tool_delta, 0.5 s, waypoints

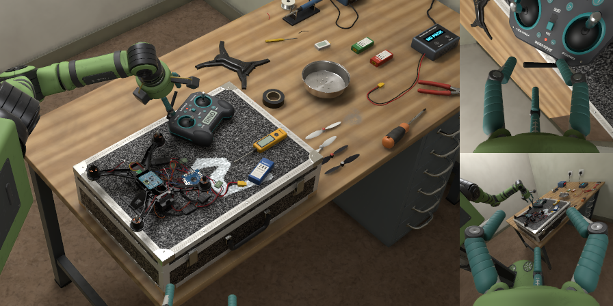R -16 1062 666, 3 7 100, 95 -30 0, 102. L -114 1328 1430, 19 89 41, 35 33 -88, 74. Camera 2250, 2 73 68, 100 -3 0

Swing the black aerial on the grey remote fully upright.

R500500499500500500501 L498510512461490495499
